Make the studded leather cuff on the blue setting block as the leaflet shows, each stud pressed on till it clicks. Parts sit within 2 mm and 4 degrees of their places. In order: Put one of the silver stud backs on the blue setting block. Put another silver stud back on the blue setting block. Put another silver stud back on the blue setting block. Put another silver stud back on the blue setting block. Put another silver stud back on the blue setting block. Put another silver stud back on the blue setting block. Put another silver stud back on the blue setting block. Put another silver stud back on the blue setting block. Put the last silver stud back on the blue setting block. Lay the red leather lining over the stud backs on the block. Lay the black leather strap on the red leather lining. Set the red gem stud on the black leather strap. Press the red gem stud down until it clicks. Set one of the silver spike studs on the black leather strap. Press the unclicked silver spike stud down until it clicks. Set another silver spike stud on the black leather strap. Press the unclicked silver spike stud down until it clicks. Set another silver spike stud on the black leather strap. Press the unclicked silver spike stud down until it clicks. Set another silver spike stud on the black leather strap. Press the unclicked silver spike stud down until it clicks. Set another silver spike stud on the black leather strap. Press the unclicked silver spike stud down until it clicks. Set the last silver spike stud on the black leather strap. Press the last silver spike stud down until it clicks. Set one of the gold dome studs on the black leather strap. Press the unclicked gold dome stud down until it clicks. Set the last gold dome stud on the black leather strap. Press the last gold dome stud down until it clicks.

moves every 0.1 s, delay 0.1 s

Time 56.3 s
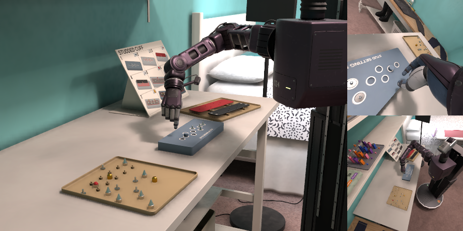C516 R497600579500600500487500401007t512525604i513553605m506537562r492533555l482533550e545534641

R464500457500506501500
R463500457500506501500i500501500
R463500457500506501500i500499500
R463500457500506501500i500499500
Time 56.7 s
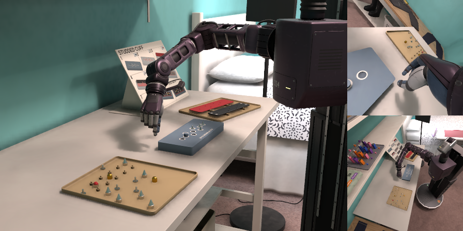C516 R481601561500600500479500402007t513525604i513553605m506537562r492533555l482533550e525532630

R464500457500506501500t500501500i500498500
R464499458500506501500i500499500
R463499458500506501500t500501500i500499500
R463500458500506501500i500501500
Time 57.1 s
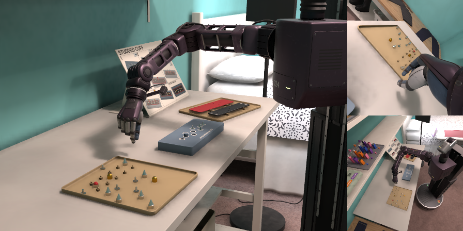C516 R466600544500600500471500404006t513526604i513552605m506537562r492533555l482533550e510533614

R464501458500506501500i500501500
R467504461500506501500
R471508466500505501500e481496453
R480511478500503501500
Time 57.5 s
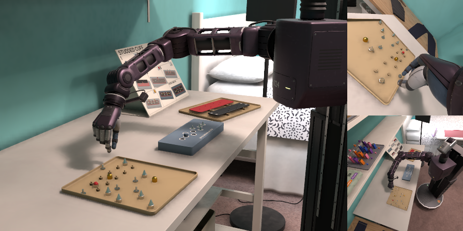C516 R453602529501600500465500406006t513526604i513553605m506537562r492533555l482533550e502535600

R488510489
R497508497500501501500
hold
hold
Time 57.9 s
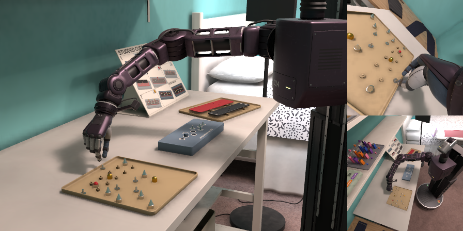C516 R448606525500600500463500407006t513526604i513553605m506537562r492533555l482533550e499536590

hold
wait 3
R502499501
hold
hold
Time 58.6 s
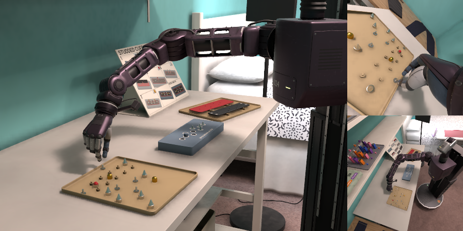C516 R449606525500600500463500407006t513526604i513553605m506537562r492533555l482533550e499536590

hold
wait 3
R501501498501504500500
R501503497500507500500
R501507497500508500500
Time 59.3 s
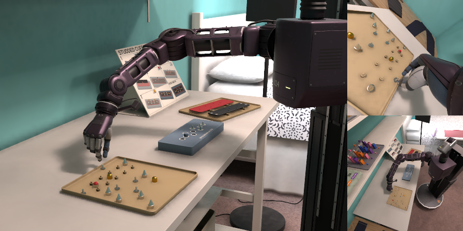C516 R449606525500600501461500408006t513526604i513553605m506537562r492533555l482533550e499535590

R501511498500506500500
R500513499
R501512500500501500500
hold
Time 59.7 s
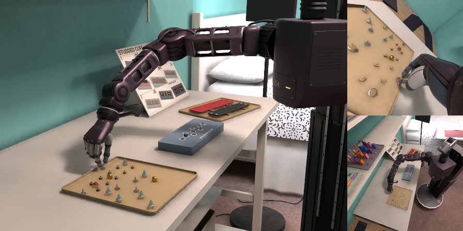C516 R448610525500600500453500412006t513526604i513553605m506537562r492533555l482533550e499536588

hold
R501499499
Rt500505500i501495500
hold
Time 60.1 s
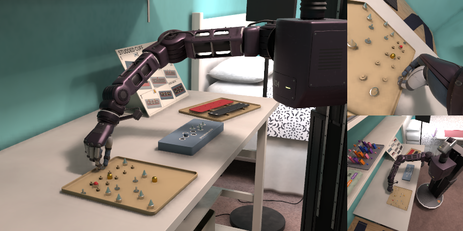C516 R449612525500600500453500412005t513527605i513552606m506537562r492533555l482533550e499537588

Rt500505500i501494500
Rt500505500i500494500
Rt500505500i500495500
Rt500501499
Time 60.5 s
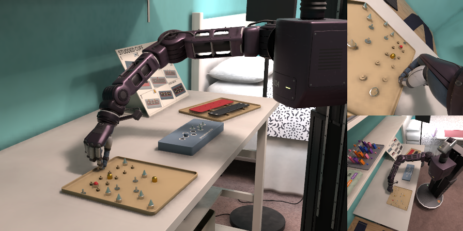C516 R448612525500600500453500412000t513532605i514546606m506537562r492533555l482533550e499537588

Rt500503498i501496498m500500499r500500499l500500499
Rr500501498
Rm500500498l500500498
hold
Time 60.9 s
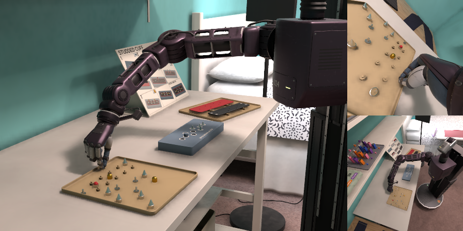C516 R448612525500600500453500412000t513532604i514545605m506537561r492534554l482533549e499537588

hold
R501493499
R501485500
R505473503e501478509
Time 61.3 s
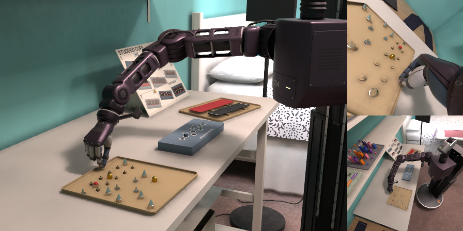C516 R448610525500600500453500412000t513532604i514545605m506537560r492534553l482533548e499536588

R510465508500499500500e504470515
R520467518500497500500e509472527
R530476528500496500500e516480540
R537486536500496500500e522492549
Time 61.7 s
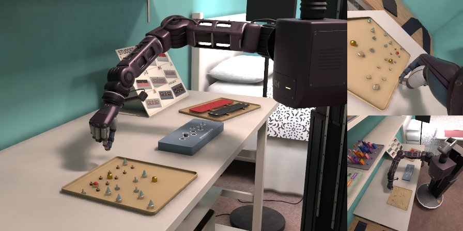C516 R456597532500600500456500410000t513532604i514545605m506537560r492534553l482533548e503524599

R540495538500496499500e526502550
R541499539500495499500e529509548
R541500539501495499500e533509546
R541500540501495500500e537507544
